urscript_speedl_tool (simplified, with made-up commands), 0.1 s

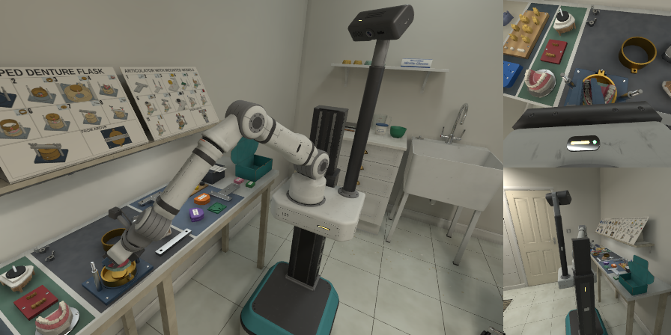R -387 549 549, -70 70 15, 22 1 98, 14. Base. Camera 645, 2 40 92, 100 -4 0

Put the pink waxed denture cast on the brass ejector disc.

speedl(in_tool([-0.013, 0.002, 0.041, 0.00, 0.00, -0.06]), a=5)
rq_move(254)
set_base([0.000, 0.000, 0.00])
